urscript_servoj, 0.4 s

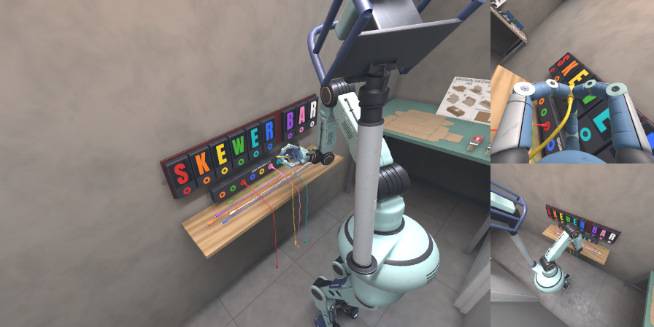R joints 24 38 129 -91 -109 72, 392 71 1074, 36 90 26, 82 -44 37, 6, tips 0 -12 132, 8 4 131, -11 6 132. Torso joints 271. Base. Camera -244 711 1661, 68 -47 -56, -62 -78 -10
servoj([0.4234, 0.6700, 2.2558, -1.5824, -1.8961, 1.2624])
rq_move(243)
set_thumb([0.000, -0.012, 0.132])
set_index([0.008, 0.004, 0.131])
set_middle([-0.011, 0.006, 0.132])
set_torso([0.271])
set_base([0.000, 0.000, 0.0000])

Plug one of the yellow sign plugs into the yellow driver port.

servoj([0.4270, 0.7439, 2.2061, -1.5989, -1.9029, 1.2176])
rq_move(236)
set_thumb([-0.001, 0.006, 0.117])
set_index([-0.014, -0.009, 0.108])
set_middle([0.015, -0.009, 0.102])
